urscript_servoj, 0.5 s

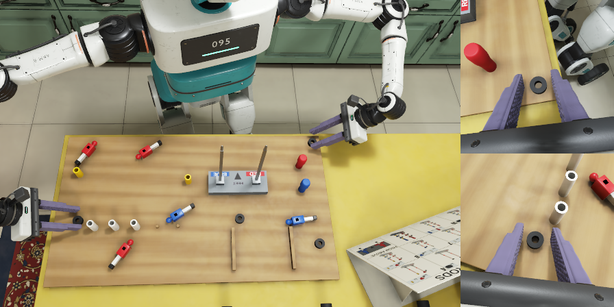R joints 87 86 -108 69 -45 83 -113, 366 -498 48, 5 62 -79, 100 -8 0, 42. L joints 44 76 -57 106 -64 78 -89, 337 267 47, -21 -58 -79, -94 34 0, 42. Torso joints 294. Base. Camera 766 -221 1103, -39 18 -90, 32 95 5
servoj([1.5209, 1.5038, -1.8883, 1.2063, -0.7869, 1.4400, -1.9685]) # right
rq_move(171) # right
servoj([0.7718, 1.3334, -1.0030, 1.8544, -1.1190, 1.3573, -1.5593]) # left
rq_move(171) # left
set_torso([0.294])
set_base([0.000, 0.000, 0.0000])

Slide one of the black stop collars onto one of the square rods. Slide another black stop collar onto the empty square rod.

servoj([1.4858, 1.4889, -1.9029, 1.1895, -0.7628, 1.4084, -2.0026]) # right
rq_move(250) # right
servoj([0.7531, 1.3177, -1.0160, 1.8429, -1.1412, 1.3355, -1.5682]) # left
rq_move(250) # left
set_base([0.000, 0.000, -0.0001])
